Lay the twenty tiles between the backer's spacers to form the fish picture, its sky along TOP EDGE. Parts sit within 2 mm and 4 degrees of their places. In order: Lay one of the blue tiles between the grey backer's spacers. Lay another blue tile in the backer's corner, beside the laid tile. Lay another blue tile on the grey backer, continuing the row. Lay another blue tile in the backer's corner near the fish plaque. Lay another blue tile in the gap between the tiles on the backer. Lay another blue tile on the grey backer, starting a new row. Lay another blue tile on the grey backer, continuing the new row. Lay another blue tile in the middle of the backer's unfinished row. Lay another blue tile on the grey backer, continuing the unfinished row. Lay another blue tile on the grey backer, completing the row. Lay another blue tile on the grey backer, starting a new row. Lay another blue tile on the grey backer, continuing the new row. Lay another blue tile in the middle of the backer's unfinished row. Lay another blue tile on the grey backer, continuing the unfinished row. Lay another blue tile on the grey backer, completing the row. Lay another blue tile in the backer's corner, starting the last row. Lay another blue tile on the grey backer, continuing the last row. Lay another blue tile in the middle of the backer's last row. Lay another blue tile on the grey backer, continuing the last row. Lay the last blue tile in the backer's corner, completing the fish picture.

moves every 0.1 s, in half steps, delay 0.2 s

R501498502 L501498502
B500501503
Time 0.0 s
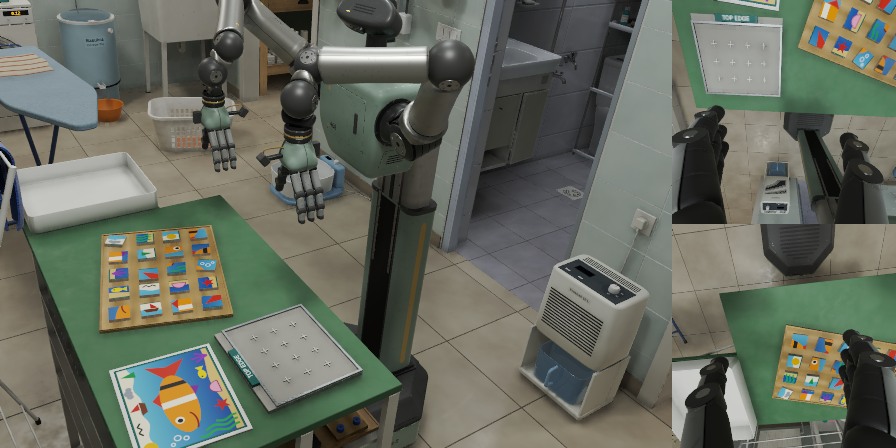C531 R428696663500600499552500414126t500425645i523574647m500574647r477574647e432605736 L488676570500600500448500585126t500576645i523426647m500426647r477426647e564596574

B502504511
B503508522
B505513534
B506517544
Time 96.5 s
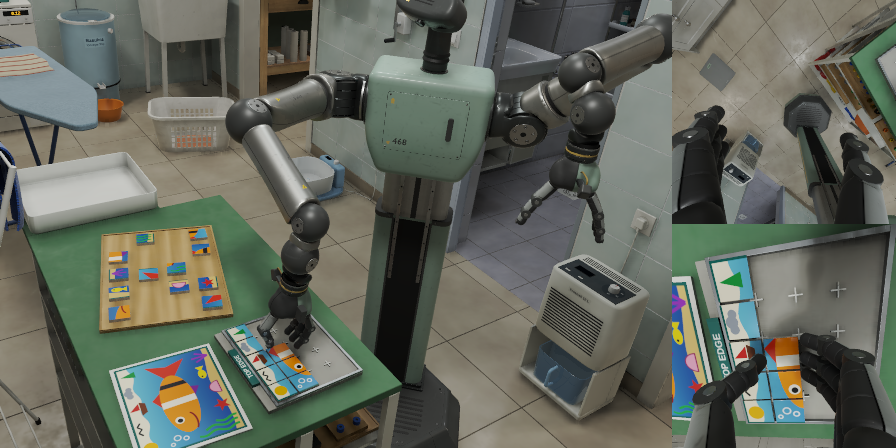C531 R486739526488599505587508549039t500471645i523527647m500527647r477527646e462635578 L622658529500600500402500520126t500576645i523426647m500426647r477426647e670579588

R443486597497576500500e424494570
R438496607497584500500
R436498607497586500500
R437498605499586502500
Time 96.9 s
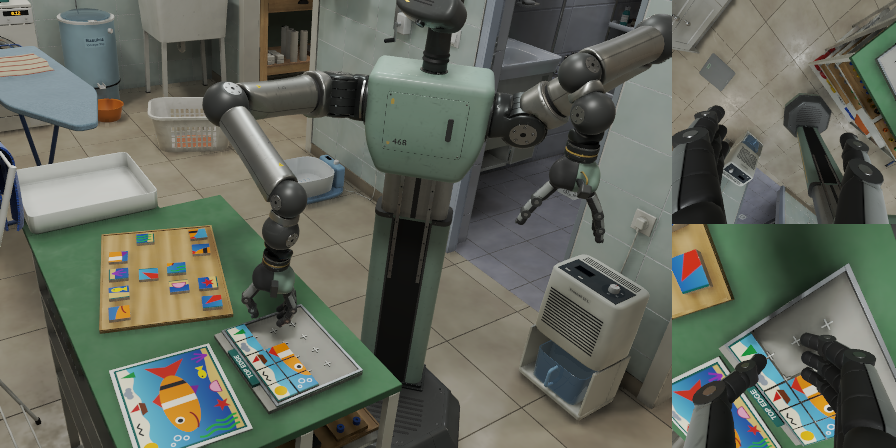C531 R475736544491599508600509501040t500471645i523527647m500528647r477527646e447631590 L622658529500600500402500520126t500576645i523426647m500426647r477426647e670579588

R438498607500586503500
R440498605499586502500e446514613
R440498605498586503500e455514621
R440498608500584503500e465520624
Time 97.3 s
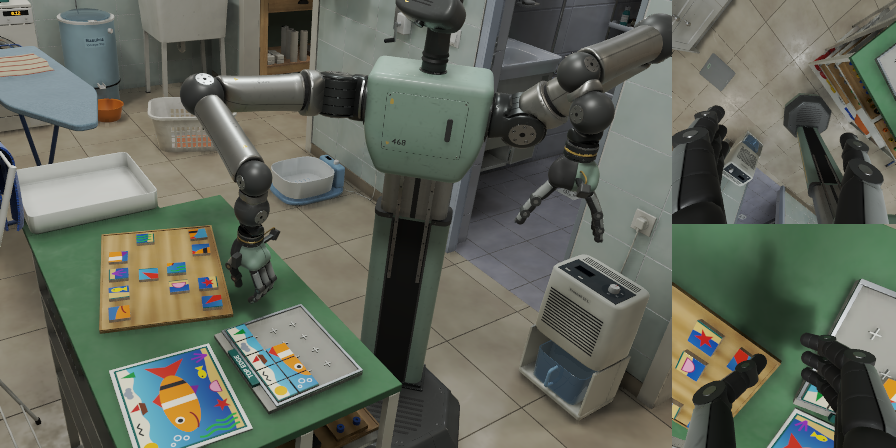C531 R463736564496599511584509447040t500471645i523527647m500528647r477527646e431635613 L621658529500600500402500520126t500576645i523426647m500426647r477426647e670579588

R438498607500584503500e475524632
R442498599500580503500
R463500568502554504500
R484498533502526501500
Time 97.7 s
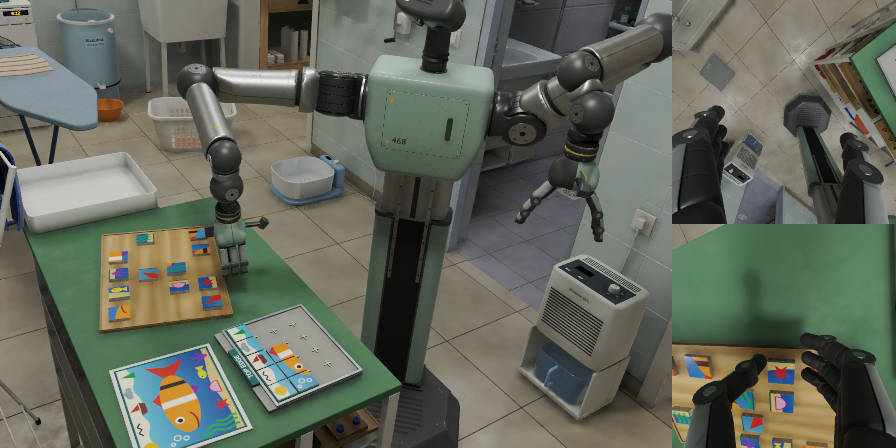C531 R448735590502599510527509404040t500471645i523527647m500528647r477527646e422639643 L621658530500600500402500520126t500576645i523426647m500426647r477426647e670579588

R493498515502512501500
R493498512502510501500
R495498514502512501500
R495498516500512500500
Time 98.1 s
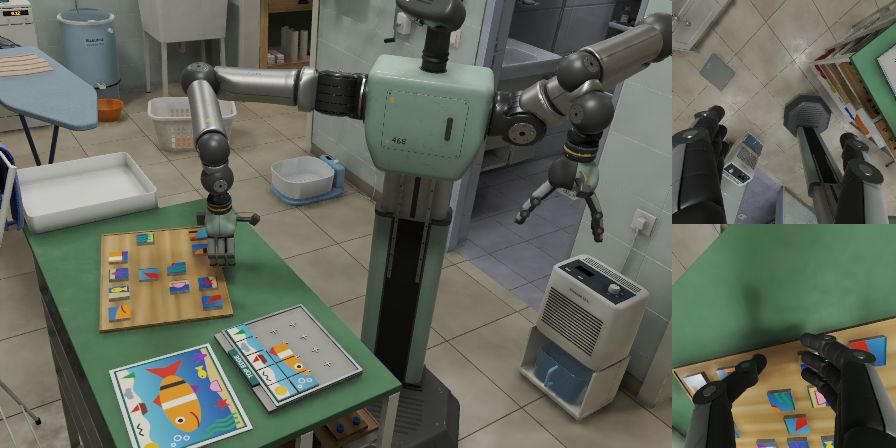C531 R443736597503599510506510401040t500471645i523527647m500528647r477527646e422642656 L621658529500600500402500520126t500576645i523426647m500426647r477426647e670579588

R495500516500510500500
R493500515499512502500
R491498515499512502500
R492496517500512500500
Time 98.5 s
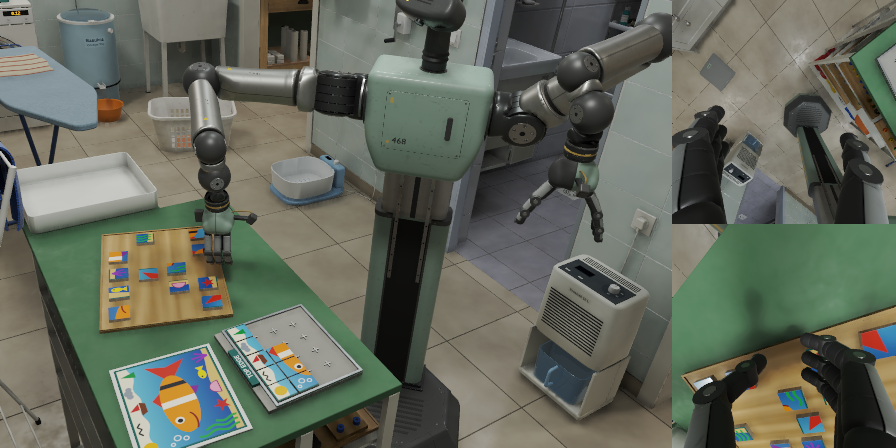C531 R442736600504599510498510401040t500471645i523527647m500528647r477527646e422643659 L621658530500600499402500520126t500576645i523426647m500426647r477426647e670579588

R492496517502512501500
R492498517500512503500e500500513
R493498515499510502500e502492514 Le498500496
R495498516500510500500e501492516
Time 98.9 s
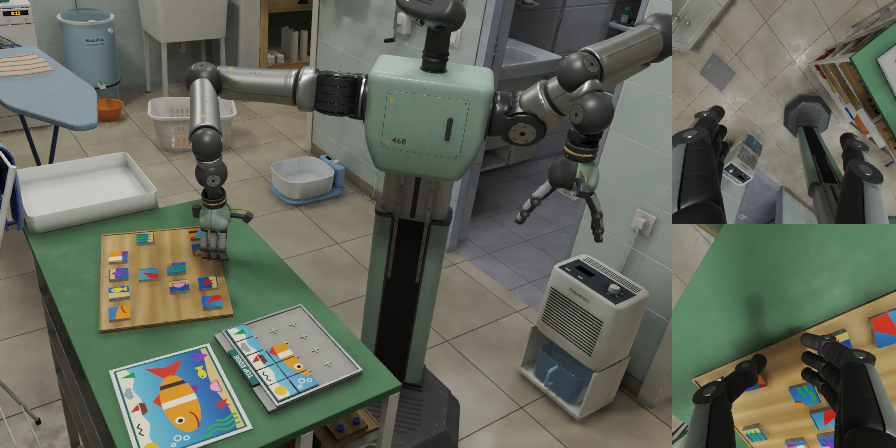C531 R439736604504599510488511401040t500471645i523527647m500528647r477527646e423644664 L621658529500600500402500520126t500576645i523426647m500426647r477426647e670579588

R480498540502530501500e507492540
R458498574502560501500e519478577 Le496500499
R446500600500578503500e531460597
R440504611502584504500e536442588
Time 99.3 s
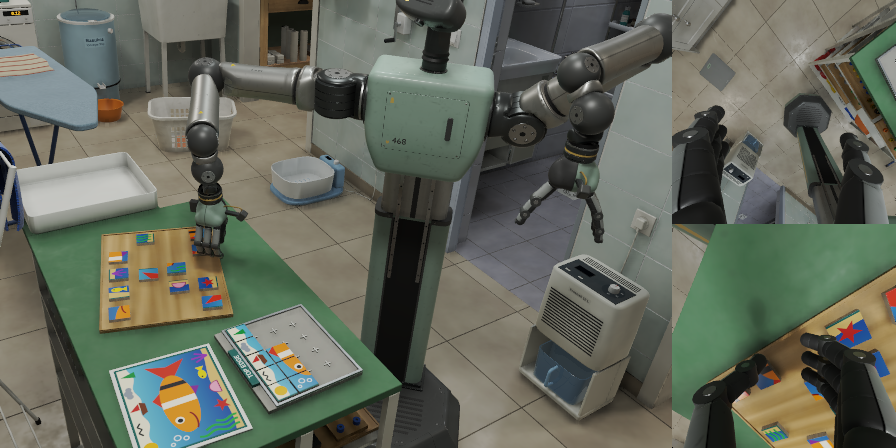C531 R435736610506599509470511405040t500471645i523527647m500528647r477527646e424643670 L621658529500600500402500520126t500576645i523426647m500426647r477426647e670579588

R441510603502582501500e534440567
R448516591502574501500
R458520574502560501500
R470518555502544501500
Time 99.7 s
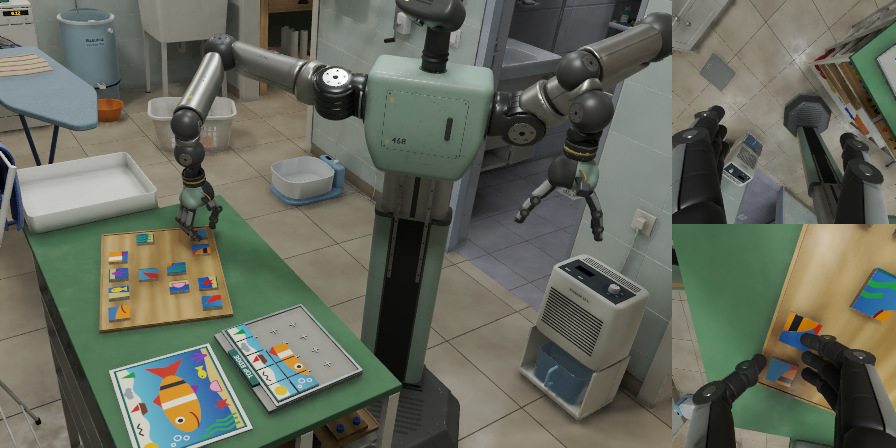C531 R422738633510599506421511440040t500471645i523527647m500528647r477527646e431632689 L621658530500600499402500520126t500576645i523426647m500426647r477426647e670579588

R483512535502528501500
R493508520500514503500
R498504509
R502500504500502500500
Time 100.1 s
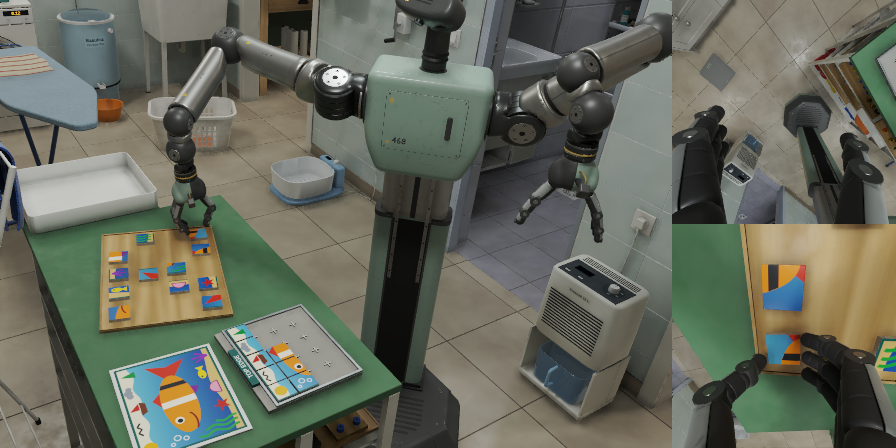C531 R416741643511599504406512467040t500471645i523527647m500528647r477527646e435629695 L621658529500600500402500520126t500576645i523426647m500426647r477426647e670579588

hold
hold
hold
hold
R503498500
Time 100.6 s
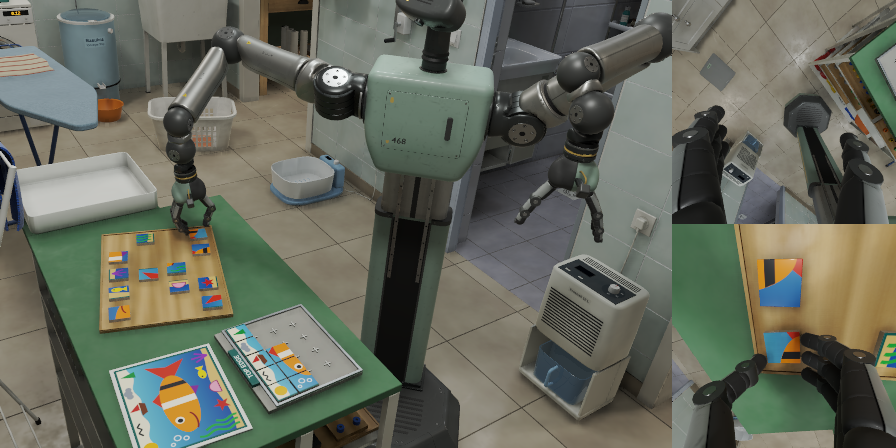C531 R416742643511599504406512468040t500471645i523527647m500528647r477527646e435629695 L621658529500600500402500520126t500576645i523426647m500426647r477426647e670579588

hold
R504498501
hold
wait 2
R499508502
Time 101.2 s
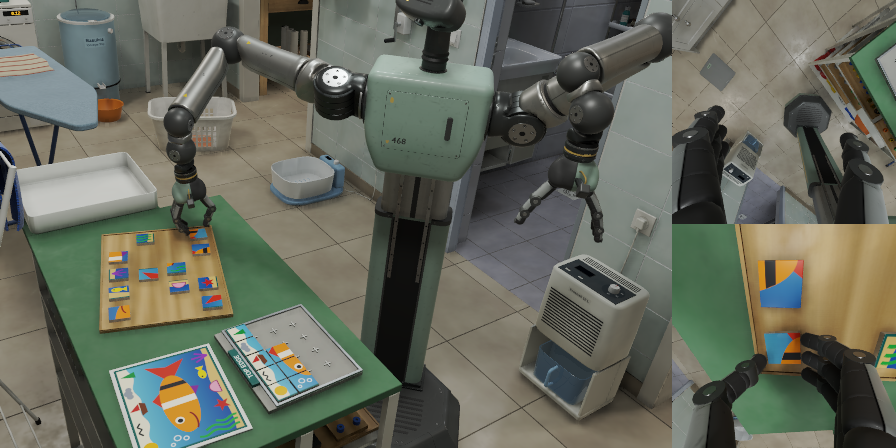C531 R416742643511599504406511468040t500471645i523527647m500528647r477527646e435629695 L621658529500600499402500520126t500576645i523426647m500426647r477426647e670579588

R499520502498500499500
R499522502
R500518503
R503510502
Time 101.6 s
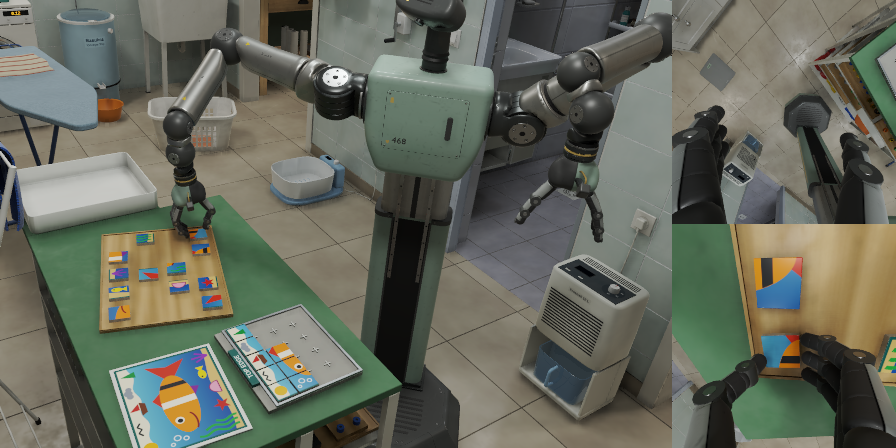C531 R416745643512599503406512468040t500471645i523527647m500528647r477527646e435629695 L621658529500600499402500520126t500576645i523426647m500426647r477426647e670579588

R503504502t500502500i500498500m500498500r500499500
R502502501t500505500i500495500m500495500r500496500
Rm500495500
Rt500505500i500495500m500495500r500496500
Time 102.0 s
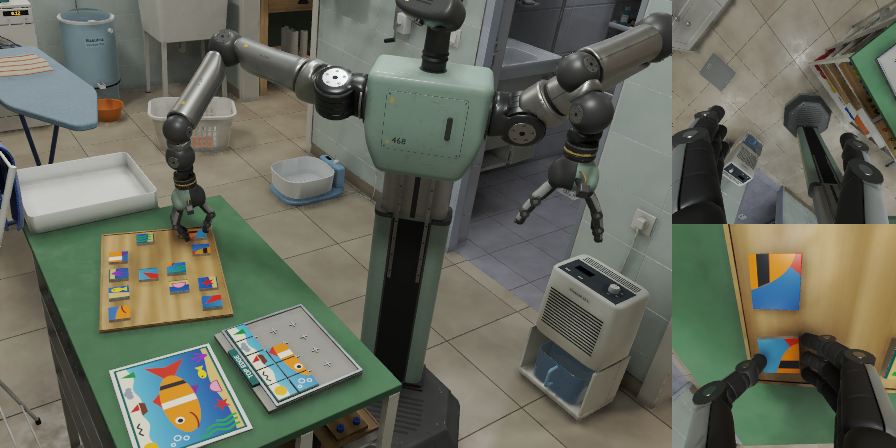C531 R416747643511599503406512468039t500471645i523527647m500528647r477527646e434630693 L621658529500600500402500520126t500576645i523426647m500426647r477426647e670579588

Rt500505500i500501500m500499500r500501500
Rt500502500i500499500r500499500
Rt500507498i500496499m500497499r500497499
Rt500511496i500493498m500493498r500494498
Rt500514495i500492498m500492498r500493498
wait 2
R502486501
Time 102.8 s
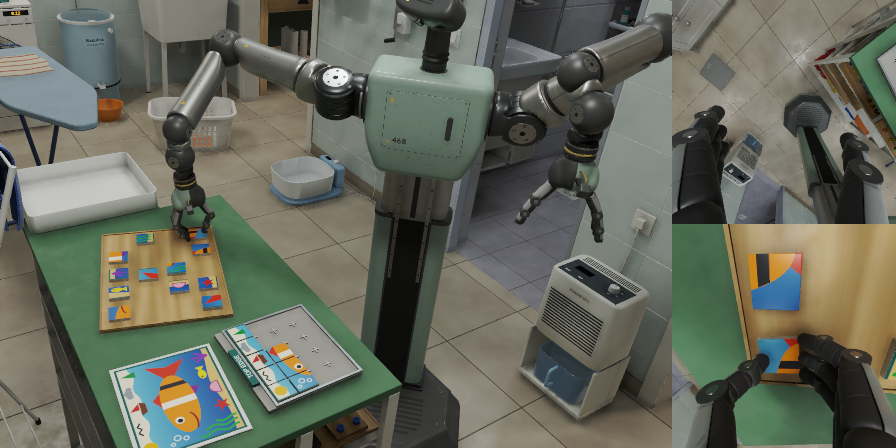C531 R416747643512599503406512468033t500474645i523524647m500524647r477524646e434630693 L621658529500600500402500520126t500576645i523426647m500426647r477426647e670579588

R504472498500498500500
R513460487500486500500
R523454467499468502500
R537458442497446500500e487508480
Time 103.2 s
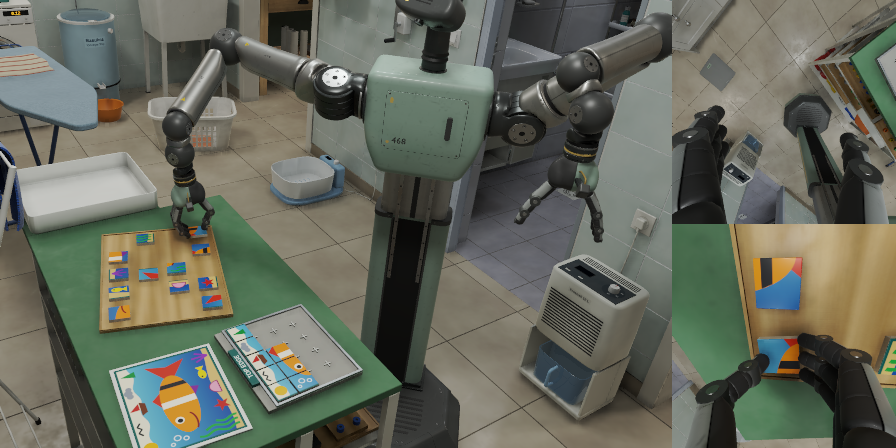C531 R416745643512599503406512467033t500474645i523524647m500524647r477524646e434629694 L621658529500600500402500520126t500576645i523426647m500426647r477426647e670579588

R549470419497428500500e474524458
R559484404498416499500
R562496399498410499500
R565500396497406498500
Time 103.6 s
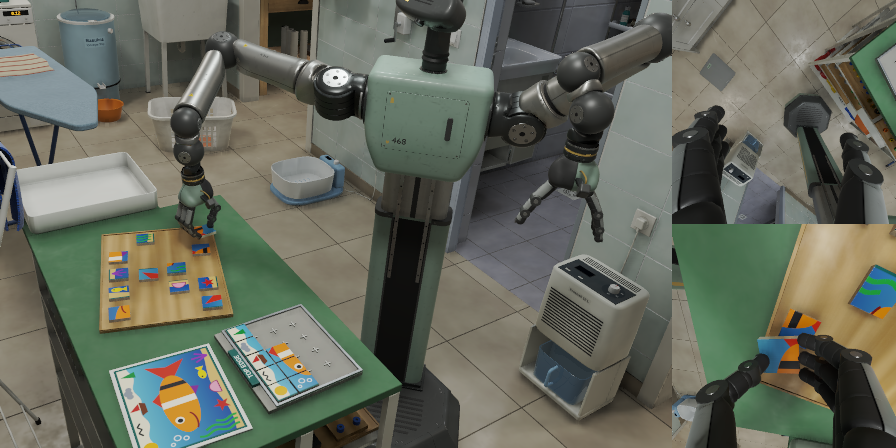C531 R424736628508599506430510429033t500474645i523524647m500524647r477524646e432631690 L622658530500600499402500520126t500576645i523426647m500426647r477426647e670579588

R562500404497410498500
R544498433497436498500
R525498464498466499500
R516496479498480499500
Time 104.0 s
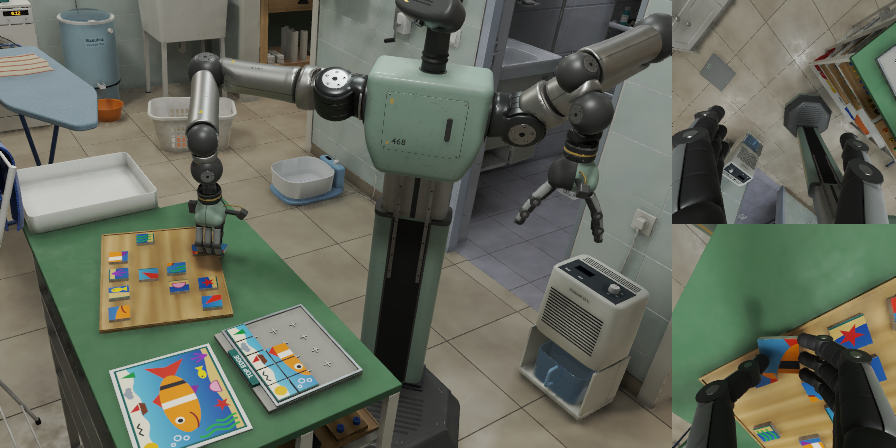C531 R437736607504600509490509401033t500474645i523524647m500524647r477524646e424640670 L621658529500600500402500520126t500576645i523426647m500426647r477426647e670579588

R515498481500480500500
R515500481500480500500
R516500479498480499500
R514498478498480499500e496506472
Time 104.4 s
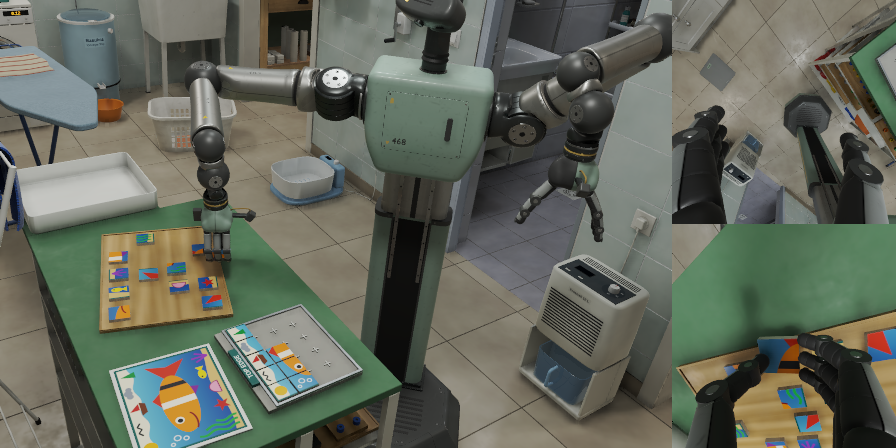C531 R440736602503600509506509401033t500474645i523524647m500524647r477524646e423644663 L621658530500600499402500520126t500576645i523426647m500426647r477426647e670579588

R514496478500482500500e497496465 Le501498496
R516498479500480500500
R530496455498458499500
R548496421500428497500e502496393 Le497502498
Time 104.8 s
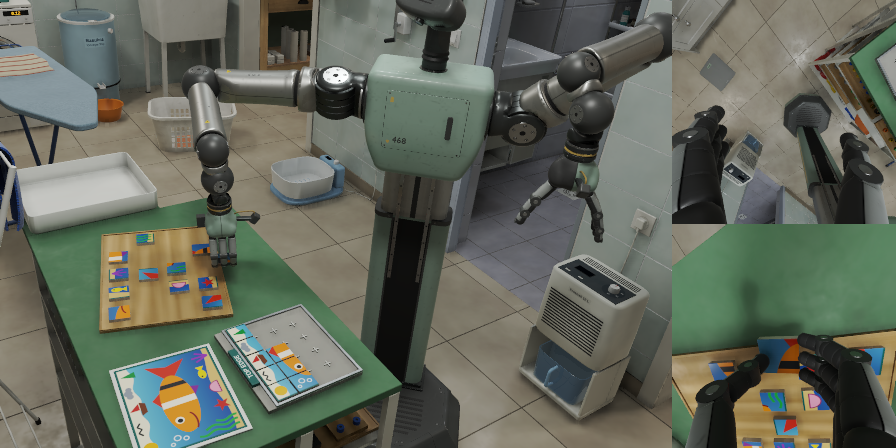C531 R443737597503600509521509403033t500474645i523524647m500524647r477524646e422645657 L621658529500600500402500520126t500576645i523426647m500426647r477426647e670579588

R563500402501412496500e512480363 Le497502498
R567498393500406497500e526456354 Le495500496
R565498396500404497500e541446358
R562496399501406496500e553460369
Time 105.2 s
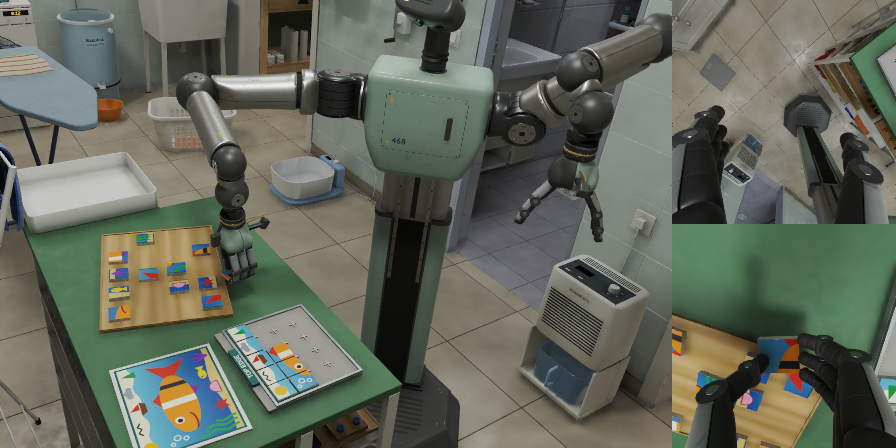C531 R454736579499600510569508428033t500474645i523524647m500524647r477524646e423643637 L621658529500600499402500520126t500576645i523426647m500426647r477426647e670579588

R564498400501406496500e561478378
R563502402502406497500e566490387
R560508405502410497500e572494396
R556512414502418497500e569500414
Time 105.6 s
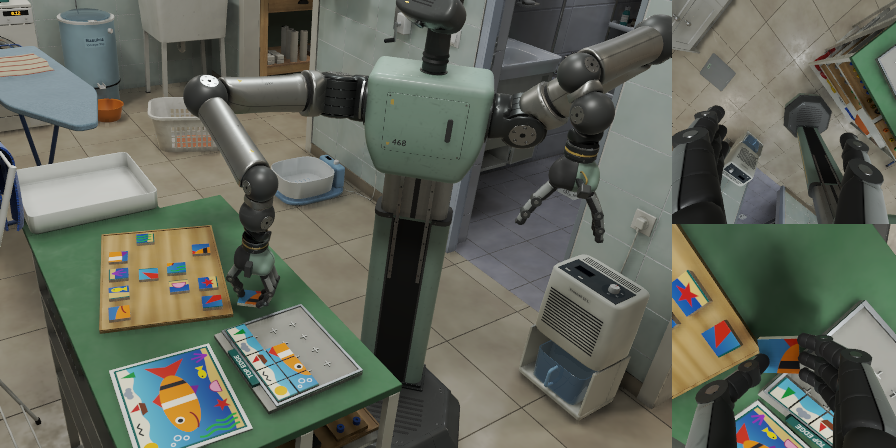C531 R467736556494599509600506492033t500474645i523524647m500524647r477524646e434634608 L622658529500600499402500520126t500576645i523426647m500426647r477426647e670579588

R546510430500434497500e561502433
R532508452498454499500e543500457
R519504472498470499500
R509502489500486500500
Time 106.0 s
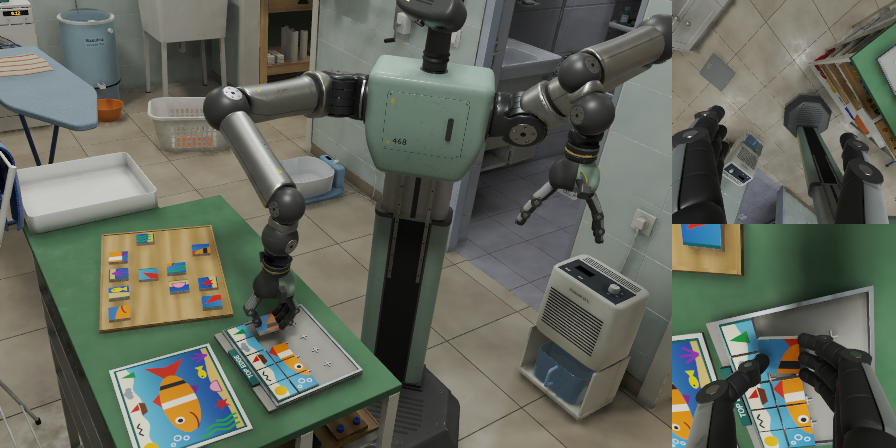C531 R478739538491599507588505546033t500474645i523524647m500524647r477524646e448633589 L622659529500600500402500520126t500576645i523426647m500426647r477426647e670579588

R501502498500494500500
hold
R499498502
hold
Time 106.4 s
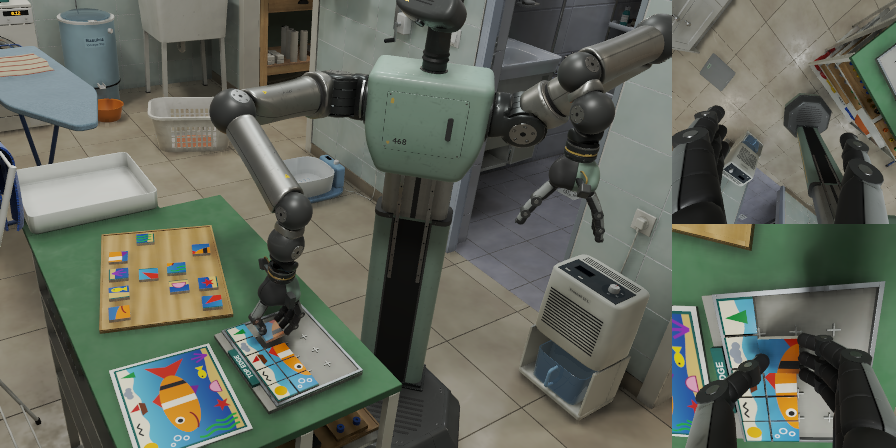C531 R480740535491599506583504556033t500474645i523524647m500524647r477524646e452633586 L622658529500600499402500520126t500576645i523426647m500426647r477426647e670579588

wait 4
R498498503
hold
hold
R500500503
